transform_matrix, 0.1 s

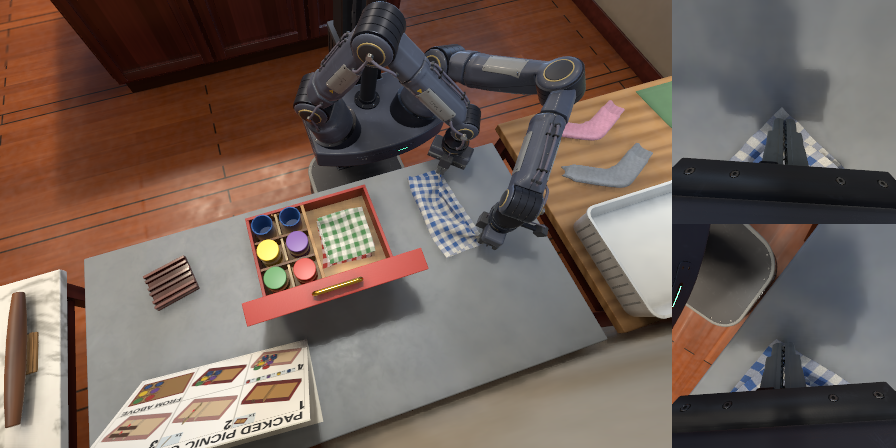R 327 115 822, 0 0 -100, 71 71 0, 2. L 569 132 825, 0 0 -100, 71 -71 0, 2. Base. Camera 758 -345 1730, -36 10 -93, 30 95 -2
right matrix: -0.706 0.708 -0.001 0.327 0.708 0.706 -0.001 0.115 0.000 -0.002 -1.000 0.822; gripper: 0.002
left matrix: 0.709 0.705 -0.001 0.569 0.705 -0.709 0.003 0.132 0.001 -0.003 -1.000 0.825; gripper: 0.002
base: 0.000 0.000 0.000

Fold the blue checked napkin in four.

right matrix: -0.705 0.709 -0.002 0.327 0.709 0.705 0.000 0.117 0.001 -0.001 -1.000 0.820; gripper: 0.000
left matrix: 0.709 0.705 0.001 0.569 0.705 -0.709 0.005 0.138 0.004 -0.003 -1.000 0.821; gripper: 0.000
